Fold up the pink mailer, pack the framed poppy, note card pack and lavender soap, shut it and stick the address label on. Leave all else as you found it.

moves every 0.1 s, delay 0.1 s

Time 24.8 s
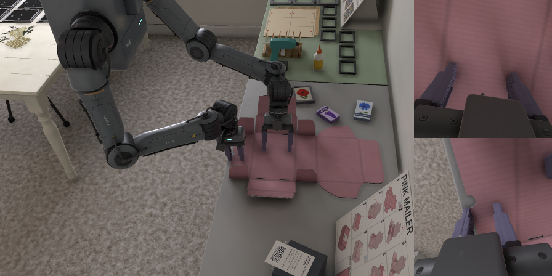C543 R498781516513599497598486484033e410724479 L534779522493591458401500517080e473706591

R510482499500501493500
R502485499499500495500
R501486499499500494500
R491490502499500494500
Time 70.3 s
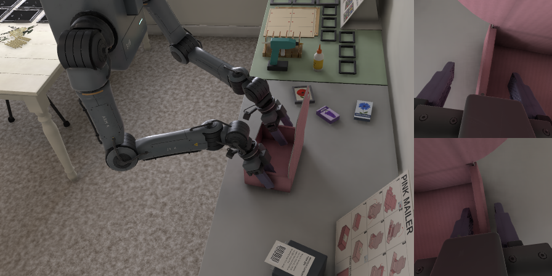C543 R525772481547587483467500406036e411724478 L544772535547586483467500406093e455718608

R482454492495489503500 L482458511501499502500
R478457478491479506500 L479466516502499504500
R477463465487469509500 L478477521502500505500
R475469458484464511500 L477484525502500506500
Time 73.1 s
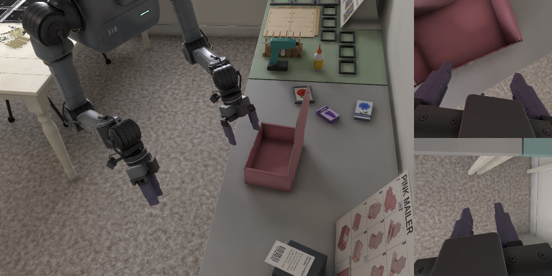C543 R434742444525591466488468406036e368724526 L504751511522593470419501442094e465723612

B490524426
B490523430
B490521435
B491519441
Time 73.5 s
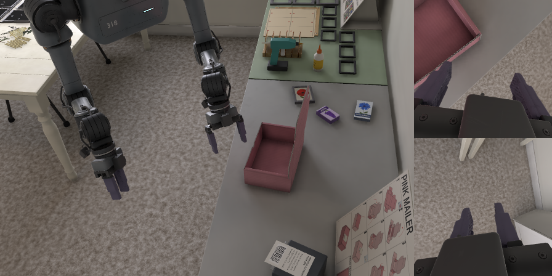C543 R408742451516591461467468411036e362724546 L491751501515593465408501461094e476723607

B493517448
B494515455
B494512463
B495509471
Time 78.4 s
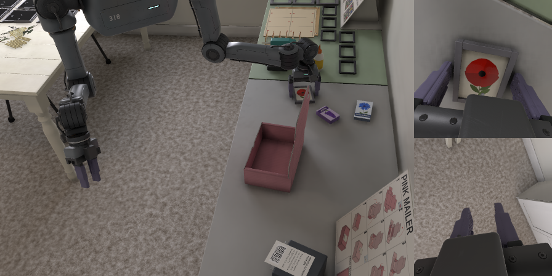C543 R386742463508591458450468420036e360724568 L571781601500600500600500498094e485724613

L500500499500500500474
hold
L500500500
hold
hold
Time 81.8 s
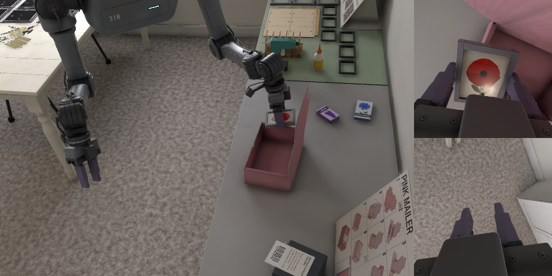C543 R386742463508591458450467420036e360724568 L538753531516599494482497402079e492723616

L490526466504512505500
L496538482504507508500
L501545493503502509500
L501542499502500507500
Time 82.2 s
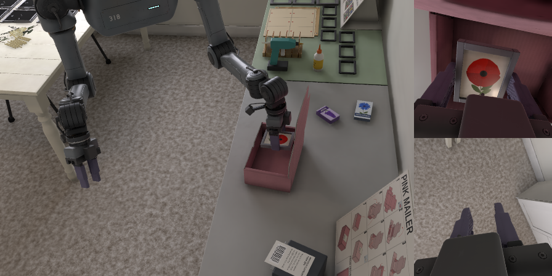C543 R385742463508591458450467420036e360724568 L535767518506600498466500406079e491722600

L501533501502499505500
L501521501
L501511501
L500505501
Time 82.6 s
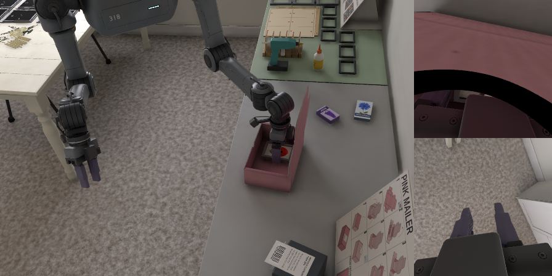C543 R385742463508591458450467420036e360724568 L536779518500600500467500406079e487722594

L500502501500500500500
hold
hold
L500500500500500500511
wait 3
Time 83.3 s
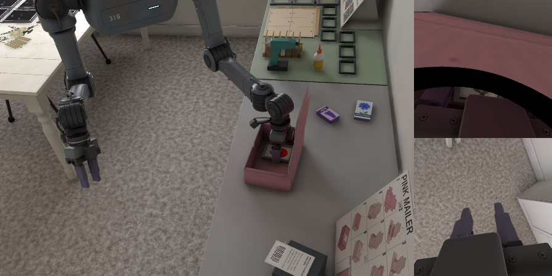C543 R385742463508591458450468420036e360724568 L536780518500600500467500406079e487722595

hold
hold
L500499500
L500494500
L500486500500500499500
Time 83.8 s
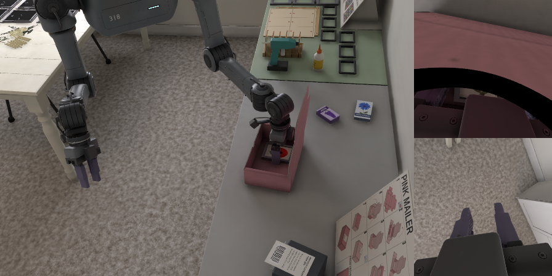C543 R385742463508591458450468420036e360724568 L536780518500600500467500406090e487722595

L500472501499500497500
L499460502498500494500
L501454507496498492500
L503455516496495491500
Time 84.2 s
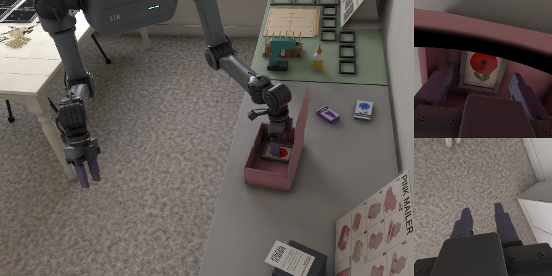C543 R385742463508591458450468420036e360724568 L536768519505600498467500406090e489722598

L508468531496491493500
L514482545497487497500
L518492555497483500500
L521496559497482501500
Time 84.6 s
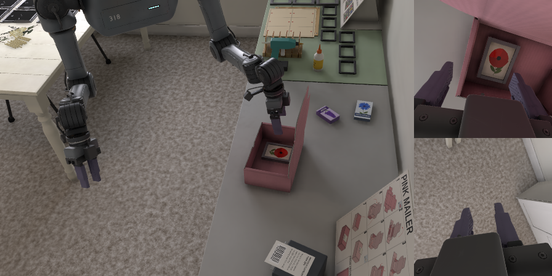C543 R386742463508591458450468420036e360724568 L538753532516599494479497402090e492723614

R500499500 L524498557498481501500
R500498499499500500500 L529498551499480501500
R500495498498500499500 L540496536500478501500
R499493497497500499500 L550495521501475500500
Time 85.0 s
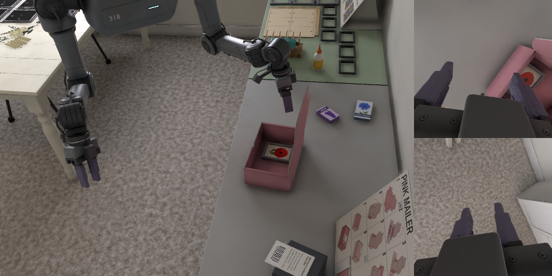C543 R385741463508590458450467420036e360724568 L548752557516599495509493401090e484723626

R500491496496500499500 L559493509501474500500
R498489496496500499500 L564492502502474501500
R498489496496500499500 L565492499503473501500
R499489495496500499500 L565491499502473500500
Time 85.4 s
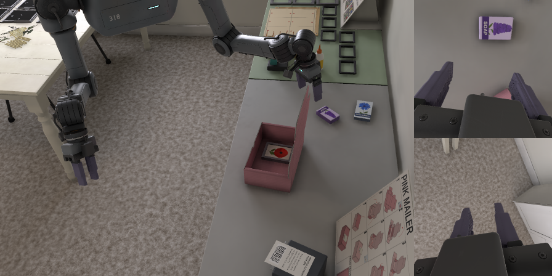C543 R385737461510588453449464422036e362724569 L576749564515599504551496414090e506719615

R499489496496500498500 L564491500502473500500
R498489496496500498500 L563492500502473500500
R499490496496500499500 L562491500502474500500
R499491497496500499500 L556492499502477500500
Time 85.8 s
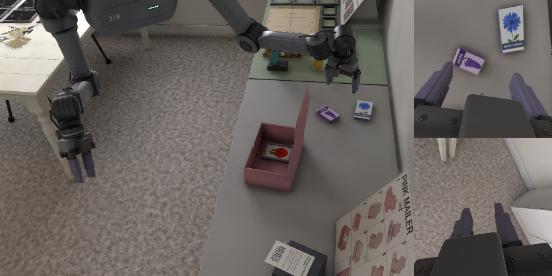C543 R384732460512585448448461424036e365724569 L601746565511599511579499438090e523710605

R498493498497500499500 L543495499501483499500
R499496498 L528497500501488499500
R499498499 L513500499
hold
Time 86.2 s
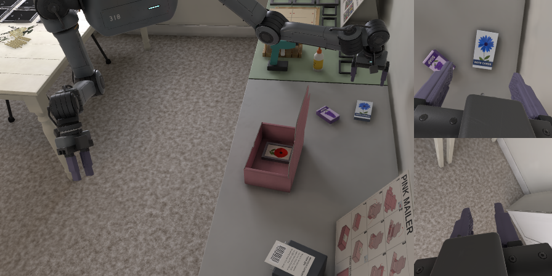C543 R384729458513582445447458426036e367724570 L621743566506599516593500463090e538696594

hold
L500500500500500500500
hold
hold
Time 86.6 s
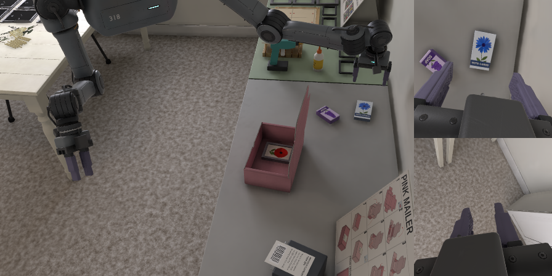C543 R384729458513582445447458426036e367724569 L622743566506598516593500464090e538695593

L499501500
R500504500e499504501 L499504500e499505501
R500511500e499511501 L500511500e499512501
R500518500e500517501 L500518501e500518500
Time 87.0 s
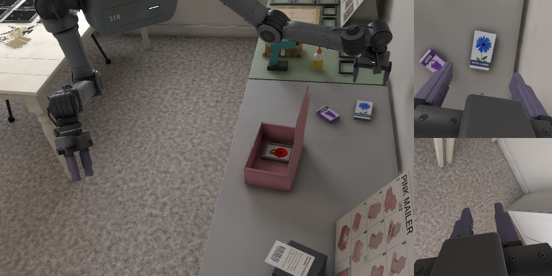C543 R384730458513582445447458426036e367725570 L622744565506598516593500464090e538696593

R500523500e500520502 L500523500e499520499
R500524500e499520503 L500524499e499521499
R500522500e499520502 L500522500e499520499
R500520500e500520501 L500520500e500520500
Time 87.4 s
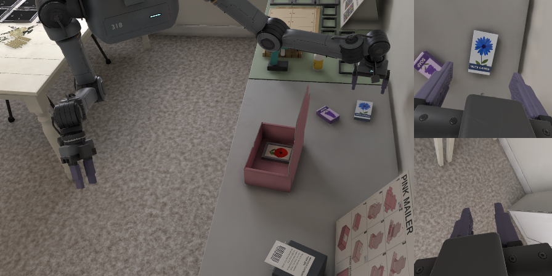C543 R384740458513582445447459426036e367733570 L622753565506598516593500464090e538704593

R500519500e500520501 L500519500e500520500
R500519500e500520501 L500520500e500520500
R500519500e500520500 L500519500e500520500
R500519500e500520500 L500519500e500520500
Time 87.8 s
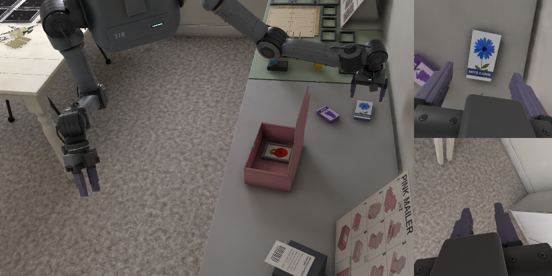C543 R384749458513582445447458426036e366742570 L622762566506598516593500464090e538713593

R500518500e501520500 L500518500e500520500
R500514500e502520498 L500514500e501519501
Re501513498 L500507500e501512501
L500501500e500503500
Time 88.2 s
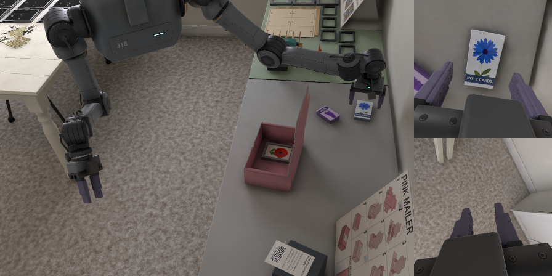C543 R384756459513582444447458426036e367751570 L622770566506598516593500464090e538722593

R500500499
hold
hold
L502506503495500502488
